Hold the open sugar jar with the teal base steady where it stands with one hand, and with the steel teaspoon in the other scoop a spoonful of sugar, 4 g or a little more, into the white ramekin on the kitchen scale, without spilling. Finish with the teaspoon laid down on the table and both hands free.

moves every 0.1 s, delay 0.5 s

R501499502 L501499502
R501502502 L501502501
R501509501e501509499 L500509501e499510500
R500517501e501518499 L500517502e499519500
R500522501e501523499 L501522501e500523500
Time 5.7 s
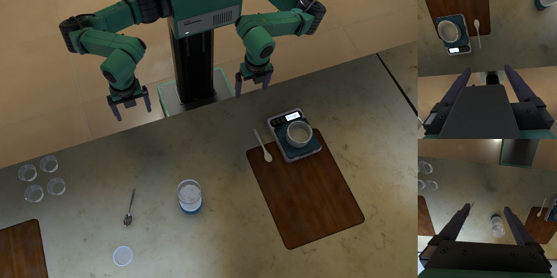C565 R442762394500600500594500533080e401734448 L532768418500600500406500466080e575739470

R501523501e500523500 L501524501e500523500
R501522502e500522499 L500523502e500523500
R500517502e501519499 L500517502e499519499
R500509502e502513498 L501509502e498513499
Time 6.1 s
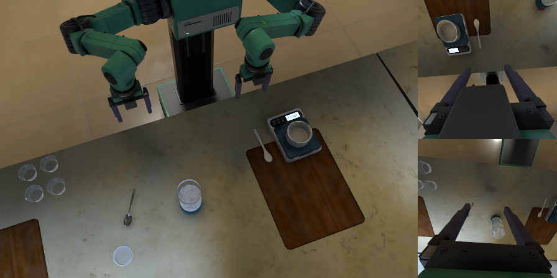C565 R443765394500600500594500533080e401735448 L532772418500600500406500466080e576741470

hold
hold
hold
hold
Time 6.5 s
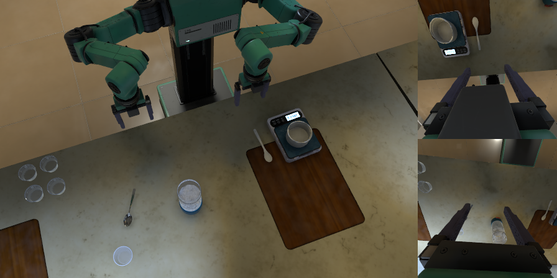C565 R442775394500600500594500533080e401745448 L532782418500600500406500466080e576751470

L500500501
R500501500500498501500 L500500500498502500500
R500502498500496502500 L500500500497504501500e504495504
R499504496499492502500 L500500499495506502500e508493507
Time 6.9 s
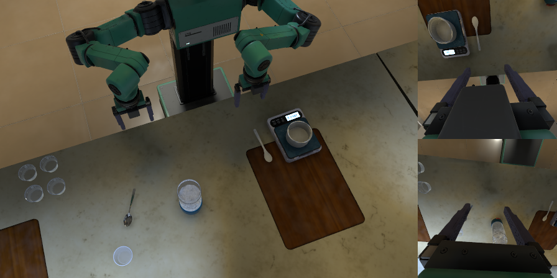C565 R442776394500600500594500533080e401749448 L532783418500600500406500466080e575754470

R498506494499489503495 L501500498493509502496e510492509
R497509492499486505500 L500500497491512502500e512493511
R497511490499484506493 L499501497490514502493e513497512
R497511489499483506500 L499500496489514502500
R496510489499483505497 L499500496489514503500
